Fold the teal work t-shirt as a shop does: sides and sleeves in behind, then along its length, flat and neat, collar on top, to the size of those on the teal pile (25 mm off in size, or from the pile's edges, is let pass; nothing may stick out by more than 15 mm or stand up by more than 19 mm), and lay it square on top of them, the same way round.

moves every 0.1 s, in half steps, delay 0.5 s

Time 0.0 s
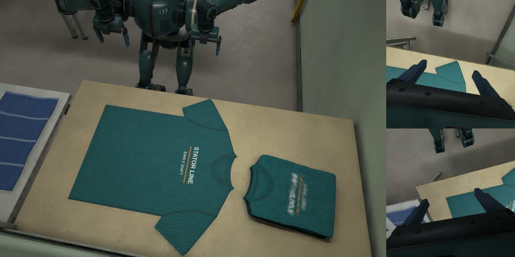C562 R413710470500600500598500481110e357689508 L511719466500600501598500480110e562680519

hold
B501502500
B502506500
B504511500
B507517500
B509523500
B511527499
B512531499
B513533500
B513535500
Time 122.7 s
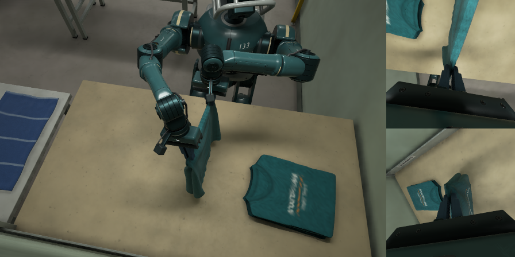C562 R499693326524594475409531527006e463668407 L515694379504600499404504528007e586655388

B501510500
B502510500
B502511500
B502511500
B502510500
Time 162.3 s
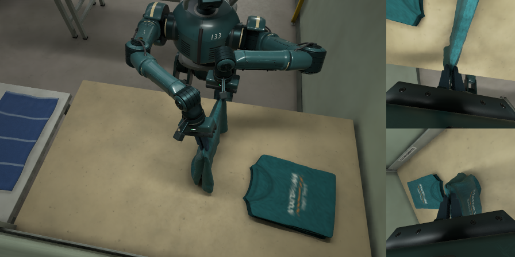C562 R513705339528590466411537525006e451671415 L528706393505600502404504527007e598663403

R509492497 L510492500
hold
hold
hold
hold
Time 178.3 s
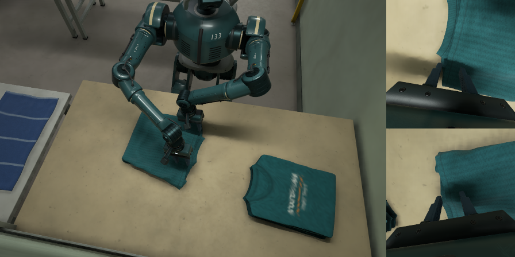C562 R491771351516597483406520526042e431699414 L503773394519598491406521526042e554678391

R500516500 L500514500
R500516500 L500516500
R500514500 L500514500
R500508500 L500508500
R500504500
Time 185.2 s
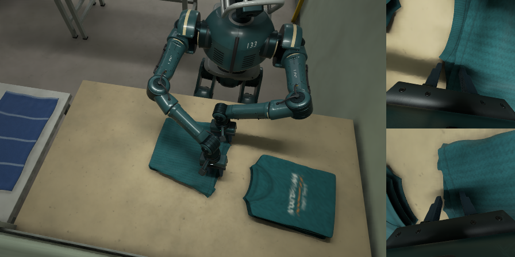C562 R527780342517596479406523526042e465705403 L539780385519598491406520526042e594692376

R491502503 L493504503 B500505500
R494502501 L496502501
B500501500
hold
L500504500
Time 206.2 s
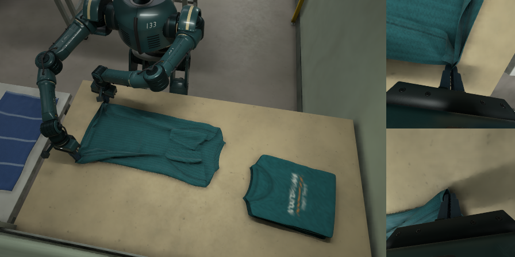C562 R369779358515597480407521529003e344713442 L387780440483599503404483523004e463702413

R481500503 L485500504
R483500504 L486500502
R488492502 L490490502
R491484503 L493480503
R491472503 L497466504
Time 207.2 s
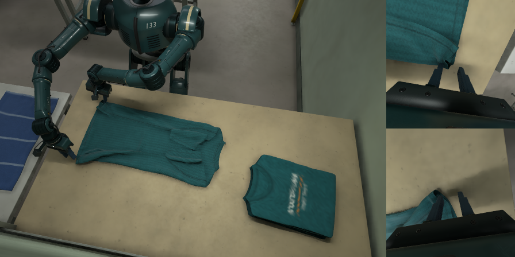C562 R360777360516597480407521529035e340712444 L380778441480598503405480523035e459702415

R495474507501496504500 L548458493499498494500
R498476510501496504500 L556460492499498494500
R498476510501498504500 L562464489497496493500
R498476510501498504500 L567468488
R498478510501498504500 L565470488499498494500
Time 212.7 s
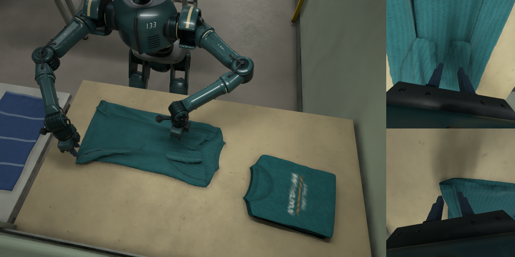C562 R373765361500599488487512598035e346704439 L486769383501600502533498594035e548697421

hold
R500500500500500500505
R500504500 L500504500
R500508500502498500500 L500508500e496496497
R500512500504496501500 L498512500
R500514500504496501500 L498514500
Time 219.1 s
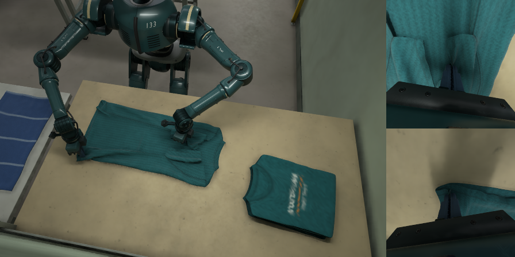C562 R373781363503598480485520597003e343712442 L490783384502600502541497591003e548702421

R501486504504504501500 L501486504
R501484506502504500500 L503482507498500500500
R499482508502506500500 L503478507
R499480508504506501500 L503478509498500502500
R501480508504504501500 L503478507
R501484506504504501500 L503480507
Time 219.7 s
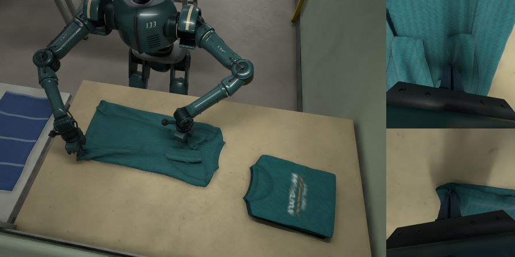C562 R373780364502598482487519597003e343711442 L490781385501600502541498591003e549702422

R501486506504504501500 L503484507
R501490504502504500500 L501488504498500500500
R499492504502502502500 L502492502
hold
L500498500
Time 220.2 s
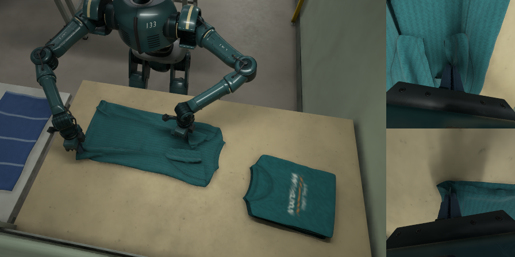C562 R373775366501599484491516598003e341708443 L491775387500600501541499591003e552700424

hold
hold
hold
hold
hold
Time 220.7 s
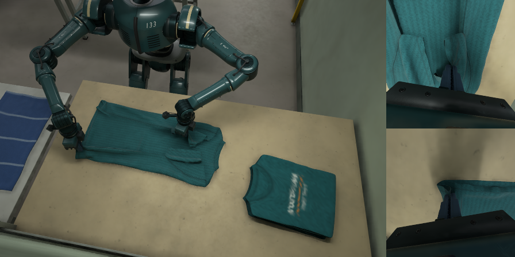C562 R373773367499599486493514599003e341707443 L491773388500600500541500591003e553699425

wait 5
L500492502
L501480506502498500500
L501468508504496501500
L500460512504494499500
L499456518504494499500e507480507
L500456524504494499500e509480509
L502460529506494499500e507482509
L501466531506492499500
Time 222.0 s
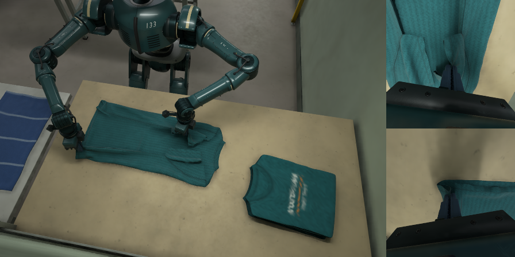C562 R373773367499599486493514599003e341707443 L491770389500600501540499592003e554698426

L503472535507492497500
L502478541507492497500
L501484547506490499500
L500486553506490499500
L502488553507490497500
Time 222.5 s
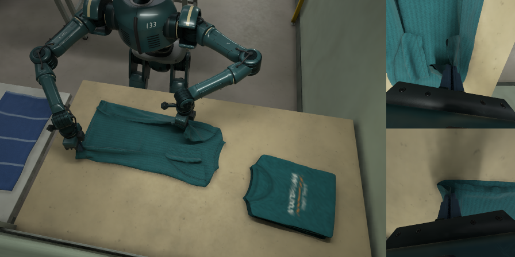C562 R373773367499599486493514599003e341707443 L491758395501600505535495594003e556694428

L502494551507490497500
L501504547506492499500
L502516543504494499500
L502528541504494499500
L500536538502494498500
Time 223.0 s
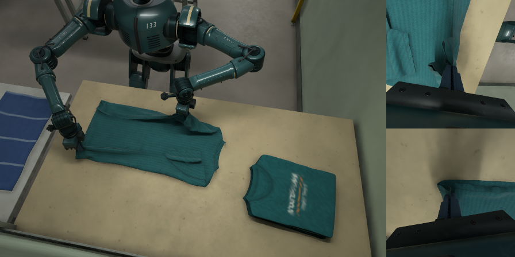C562 R373773367499599486493514599003e341707443 L492753407502599511527489596003e559692431

L501542535502494498500
L503546533502494500500
L503546531502494500500
L502544527500496500500e500510502
L501544522498496500500e500510498
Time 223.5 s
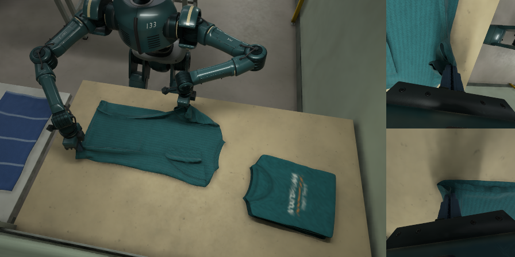C562 R373773367499599486493514599003e341707443 L492757420503599515520484597003e561694434

L501544520496494499500e500512500
L501542518
L500536512498496502500
L501528508
L501518506498498500500
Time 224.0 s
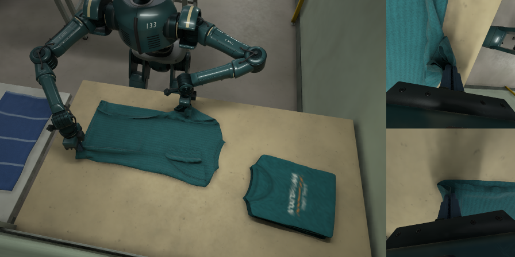C562 R373773367499599486493514599003e341707443 L493769428503599516515484597003e562698435

L500510502
hold
hold
hold
L502494500500498500500
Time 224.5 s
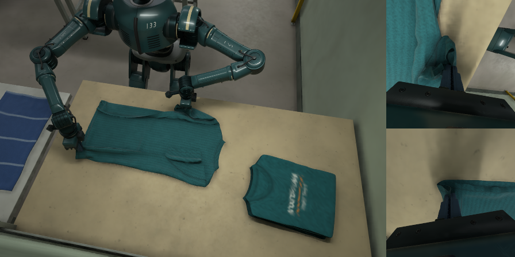C562 R373773367499599486493514599003e341707443 L493779432502599514511485598003e562702435

L504486501502496498500
L506476503507496497500
L508470503509496497500
L512466504509494497500
L516464504509494497500
L515462506511494496500
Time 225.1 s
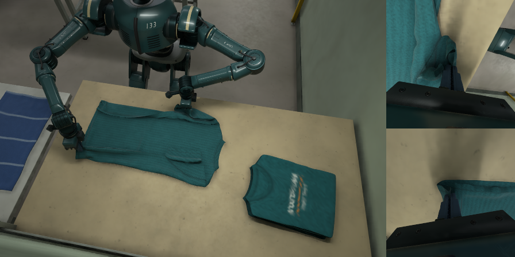C562 R373773367499599486493514599003e341707443 L493779432503599514510486598003e562702435

L517464509511492496500
L519464509511490496500
L519466511513490494500
L520468513513490494500
L524470516511488492500
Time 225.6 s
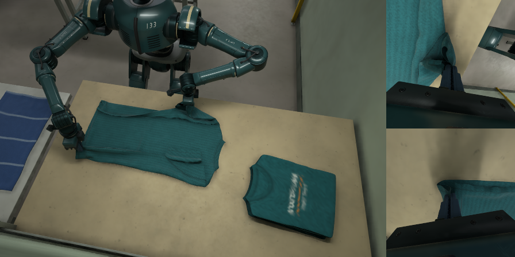C562 R373773367499599486493514599003e341707443 L496770433504598522505478597003e565700438

L524472518511488494500
L520476517511490494500
L516484513509492495500
L511490510505494497500
L503500505
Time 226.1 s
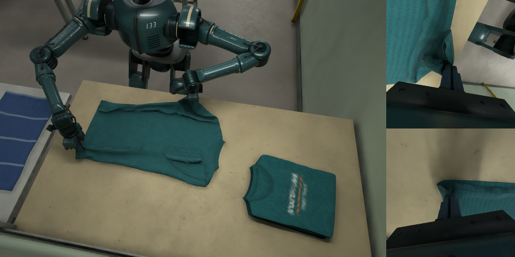C562 R373773367499599486493514599003e341707443 L502760436506594533495468595003e567698443

L496508499500498498500
L490516497500496498500
L486522496498496500500
L484526496496494499500
L481528495494492497500e489498478
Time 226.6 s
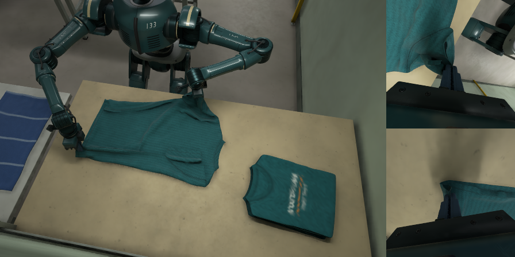C562 R373773367499599486493514599003e341707443 L506756439508592539487462592003e570698448

L479528495494494497500e486496474
L479526493494494499500
L477526492494492499500
L475526492492492499500
L475526492492492499500
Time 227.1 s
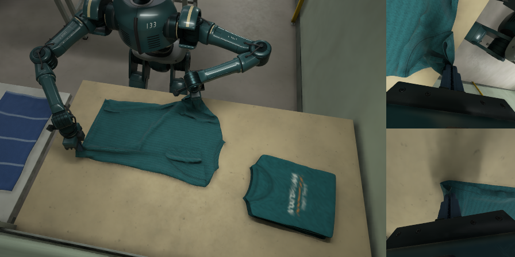C562 R373773367499599486493514599003e341707443 L503761438508592538482464591003e568698444

L475526492494492501500
L475524492494492501500
L475524492492494499500
L475526492492494499500
L475524492494496501500
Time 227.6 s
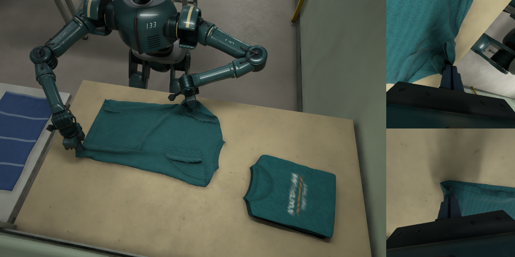C562 R373773367499599486493514599003e341707443 L496769437507594533476470592003e563698437

L477522494494496501500
L481520495494496501500
L486514496
L490510497498498500500
hold
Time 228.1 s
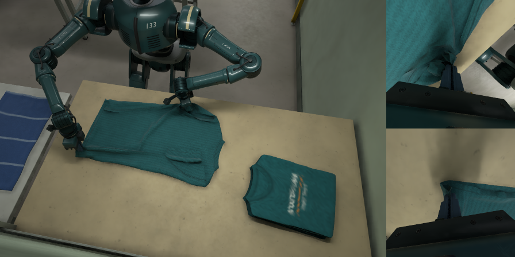C562 R373773367499599486493514599003e341707443 L489776435506596528469475592003e558701430

L498502500498500500500
hold
hold
L500498502500500500532
L499498504
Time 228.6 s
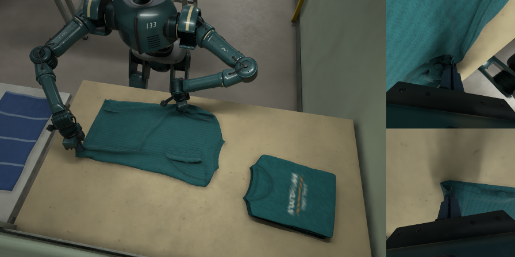C562 R373773367499599486493514599003e341707443 L485780433505597524467479592003e554703426

L499498504
L497498504
L497498504
L499496504
L500486502
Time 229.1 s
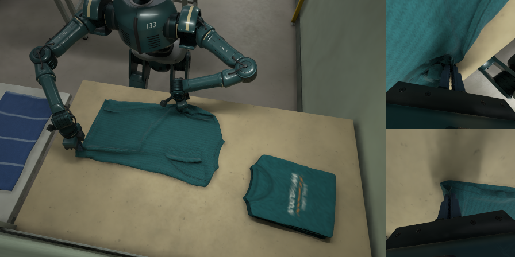C562 R373773367499599486493514599003e341707443 L485780434505597524468479592011e554703425

L500474500e506484503
L500460498e506476503
L500452498
L503450494
L503454490
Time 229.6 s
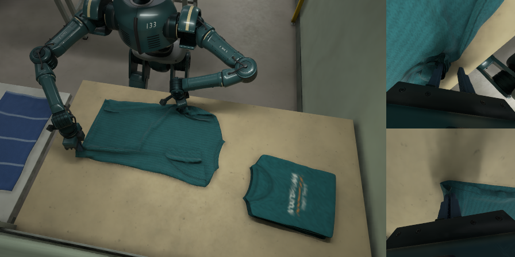C562 R373773367499599486493514599003e341707443 L485779435505597524468479592035e553703425

L507464481498506502500
L511474469493512503500
L517482458491514503500
L523484445491514503500
L526486435491514505500
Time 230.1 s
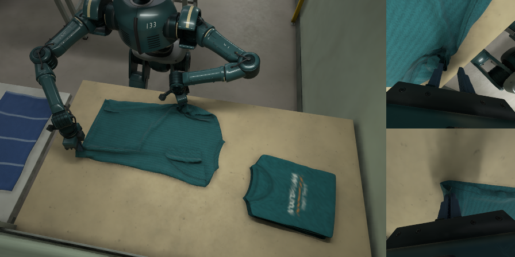C562 R373773367499599486493514599003e341707443 L485767434505597523468479592035e555698427

L527488429491514505500
L529492428491514503500
L527494427491514503500e505492507
L524498433491512503500
L524500437491512503500
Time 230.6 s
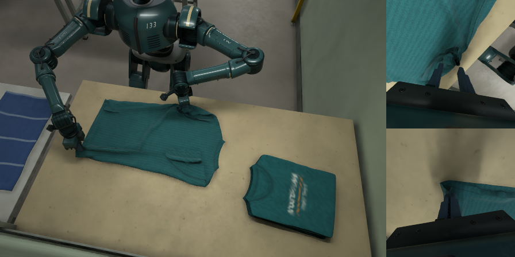C562 R373773367499599486493514599003e341707443 L489760423504599517479485597035e559695431

L521504441494512501500
L519506442496510501500
L519510442494510501500
L521516442494510501500
L521520442494510501500
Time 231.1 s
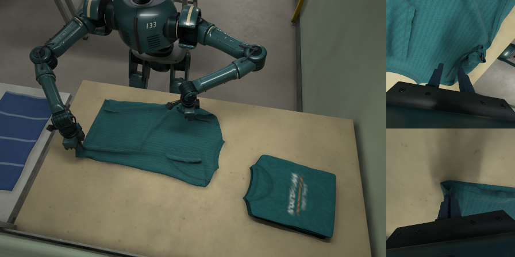C562 R373773367499599486493514599003e341707443 L497759403502600509492492599035e561694434

L519522442494508501500
L517524442494510499500
L517526444496510501500
L516528450496508501500
L515526456496508501500
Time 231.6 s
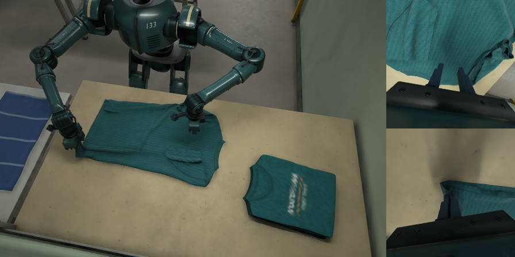C562 R373773367499599486493514599003e341707443 L502762387501600504502496600035e560695432

L509520467496506499500e488502488
L506514477496504499500e491500491
L504506488e496498497
hold
L500500500
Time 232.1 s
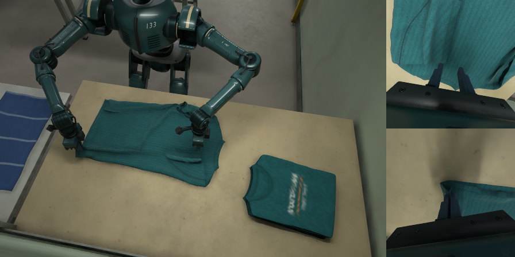C562 R373773367499599486493514599003e341707443 L507769372500600499510501599035e556698428

hold
hold
L500504500
L500506500
L500510502
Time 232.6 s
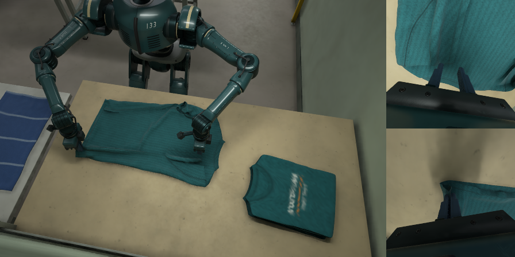C562 R373773367499599486493514599003e341707443 L508772368500600498513502599035e554698426

L500514502
L500516502
L500518502
L500520502
L500520500
L500520500
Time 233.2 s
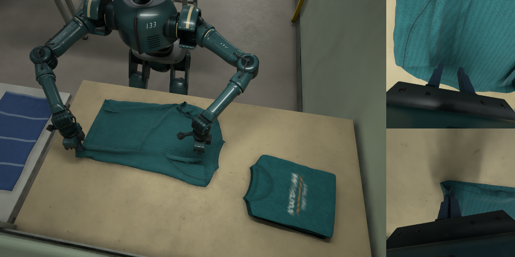C562 R373773367499599486493514599003e341707443 L508773369500600498513502599035e554698426

L500520500
L500518500
L500514500
L500512500
L500508500
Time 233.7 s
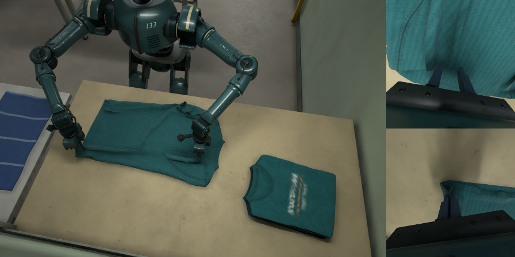C562 R373773367499599486493514599003e341707443 L508778369500600497513503599035e553700425

L500504500
hold
hold
L499500496500500500490
L499500492500500500490
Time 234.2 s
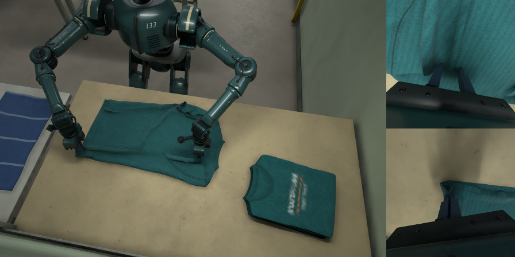C562 R373773367499599486493514599003e341707443 L508783369500600498513502599035e553702425

L499502492500500500490
L499502492500500500490
hold
L500500498500500500503
L500500500
hold
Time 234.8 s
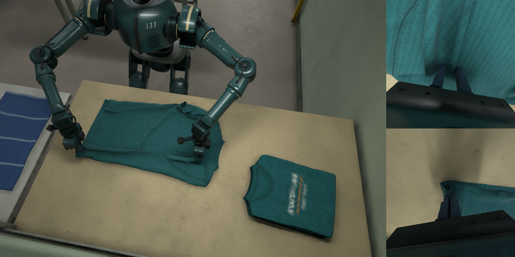C562 R373773367499599486493514599003e341707443 L508783368500600497513503599024e552702424

hold
hold
hold
L499502496500500500491
L499500492500500500491
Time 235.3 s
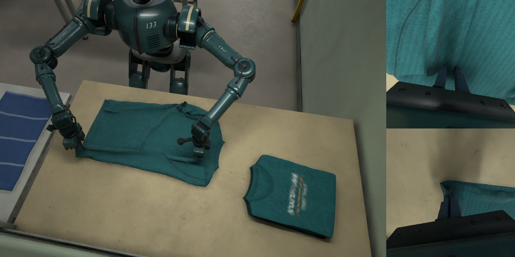C562 R373773367499599486493514599003e341707443 L508783367500600497513503599019e551702423

L499500492500500500492
L499500492500500500495
L499502494
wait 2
L500502500
L500500502
L499496504500498500500
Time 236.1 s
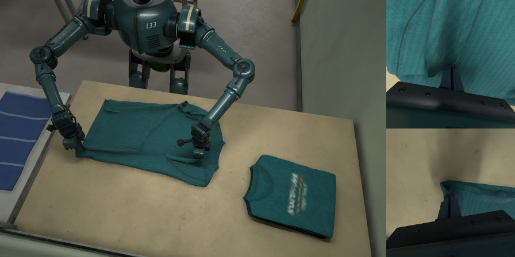C562 R373773367499599486493514599003e341707443 L507783365500600497513503599003e551702423

L499492506
L499486508502498500500
L497482510502496500500
L496482512502494500500
L498482510
L498482510502496500500
L498482510502496500500
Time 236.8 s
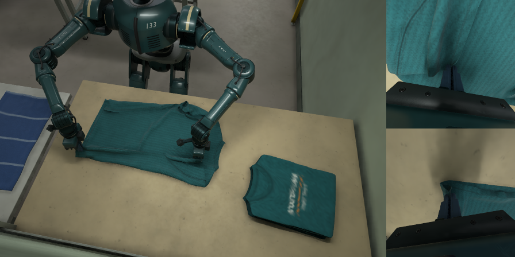C562 R373773367499599486493514599003e341707443 L507782366500600497512503599003e551702423

L498486510502496500500
L499490508
L499492504
hold
hold
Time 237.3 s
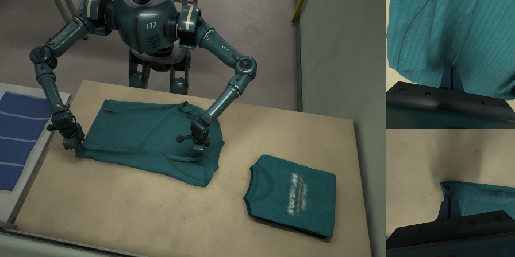C562 R373773367499599486493514599003e341707443 L507777368500600499508501600003e553700424

hold
R500500502500502500500 L499498504498496500500
R499500506498504500500 L497494508
R498498510498504500500 L494490511496494499500
R498498512498504500500 L492490513494490499500
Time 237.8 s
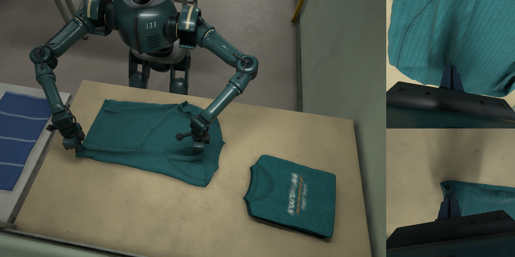C562 R373773367499599486493514599003e341707443 L506774370500600500506500600003e553699425

R498500516496506499500 L491490517492488499500
R500500516496508499500 L493490519492488499500
R497500518496508499500 L491490521492488499500
R500500516496508499500 L491492519492488499500
R498500516496508499500 L493496519492488499500
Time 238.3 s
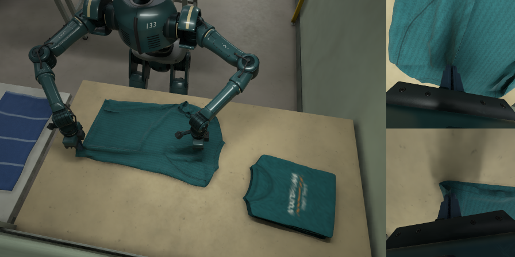C562 R373772369499599485495515599003e340707444 L505773372500600497502503600003e555699426

R500500516496506499500 L493498521492488499500e507490509
R500500516496506501500 L491500521492488499500e507492507
R500502516496506501500 L491500519492488499500
R500504516496508499500 L493506521492488499500
R499508518496508499500 L493510521492490499500
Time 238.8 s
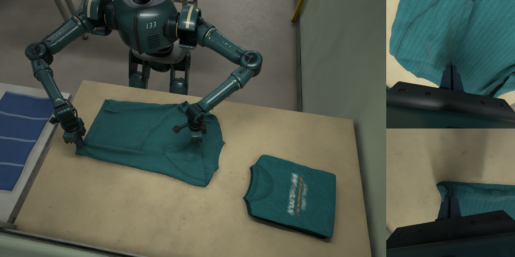C562 R372772373498598481503519598003e335707447 L503770377502599490491510599003e558698429

R500508516496506501500 L493512521492490499500
R500510514496506501500 L493512519492490499500
R502512514496508499500 L493514519492490499500
R500512514496508499500 L493516517492490499500
R500512512496506501500 L496516516492490499500
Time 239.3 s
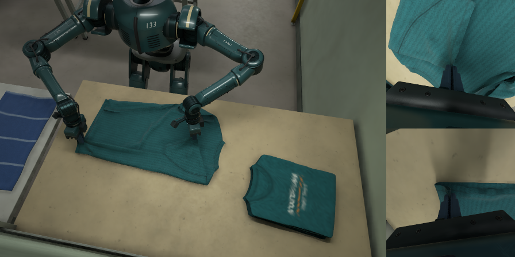C562 R372773377497597477509523597003e332706451 L501771383505598483480518596003e559697431

R500512510494504501500 L496518512492490499500
R501512508494504499500 L497518510494492499500
R499510506496504499500 L495516507494494499500
R499508504 L497512506496496499500
R499506504500502500500 L499510504498496500500
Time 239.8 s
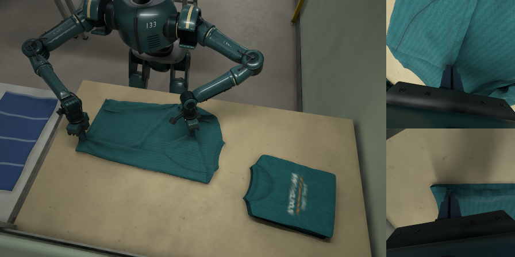C562 R372776381495596473515527595003e329708454 L499775388508597476471526592003e560699432

R500504502e500494498
hold
R500498498498500500500 L500500500
hold
R500500500
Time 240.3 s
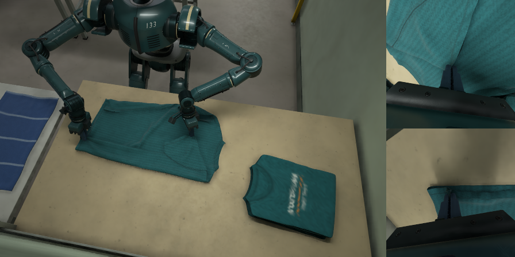C562 R372779383494595470518530593003e328709456 L499779390511595471466531589003e559701431

hold
R500498502 L500498500
R499494504502500500500 L500494502
R501490504502502500500 L501492504
R503488507 L501490504
R502486510502502500500 L501488504
R500486512504504499500 L499488506
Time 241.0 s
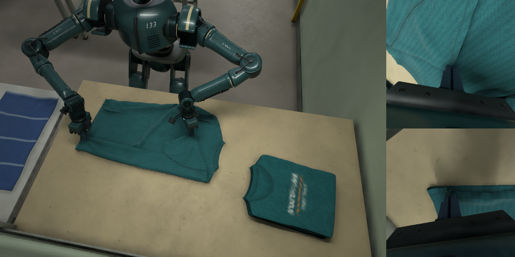C562 R372779383494595469519531593003e328708456 L498779390511595471465531588003e559702431

R500490510504504499500 L501490506
R502494512 L501494506
R502498512502502500500 L501498506
R502500512502504500500 L501500508
R504502513 L501502508
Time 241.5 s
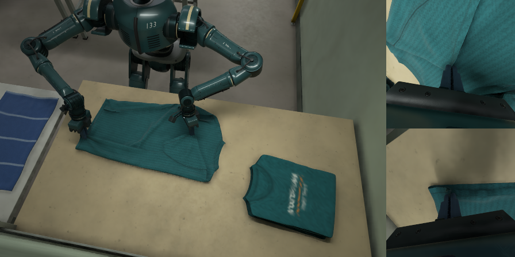C562 R372776385493595471520530593003e327707456 L499777391511595471465531588003e559701432

R504506513500502500500 L501504508
R504508515500502500500 L501508508
R504510515500502500500 L501510508
R504512513500502500500 L501510508
R504514511500502500500 L501512508
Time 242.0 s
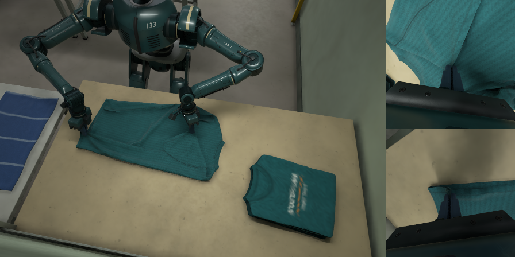C562 R373775388493596474523527593003e326707457 L499776393511595471465531588003e560701433

R505512509 L499512506
R503510507 L499508504
R501506504 L500504502
hold
hold
